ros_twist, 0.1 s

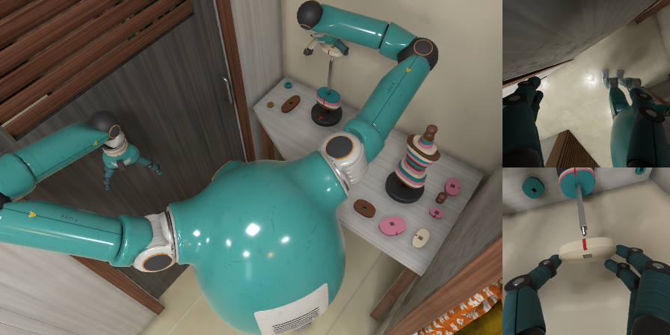R 472 -448 342, 28 -53 -80, 93 37 8, 70, tips 0 -45 146, 12 49 147, -12 35 146. L 279 282 285, 7 7 -100, -8 -99 -8, 126, tips 0 75 145, 12 -74 147, -12 -74 147. Base. Camera -387 74 1113, 55 -11 -82, -34 -93 -10

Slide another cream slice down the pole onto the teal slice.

right_twist: {linear: {x: 0.004, y: 0.005, z: 0.001}, angular: {x: 0.00, y: 0.00, z: 0.00}}
right_gripper: {position: 0.057}
right_thumb: {thumb_x: 0.000, thumb_y: -0.010, thumb_z: 0.001}
right_index: {index_x: 0.000, index_y: 0.000, index_z: 0.000}
right_middle: {middle_x: 0.000, middle_y: 0.000, middle_z: 0.000}
left_twist: {linear: {x: 0.000, y: 0.000, z: 0.000}, angular: {x: 0.00, y: 0.00, z: 0.00}}
left_gripper: {position: 0.126}
left_thumb: {thumb_x: 0.000, thumb_y: 0.000, thumb_z: 0.000}
left_index: {index_x: 0.000, index_y: 0.000, index_z: 0.000}
left_middle: {middle_x: 0.000, middle_y: 0.000, middle_z: 0.000}
cmd_vel: {linear: {x: 0.000, y: 0.000}, angular: {z: 0.00}}
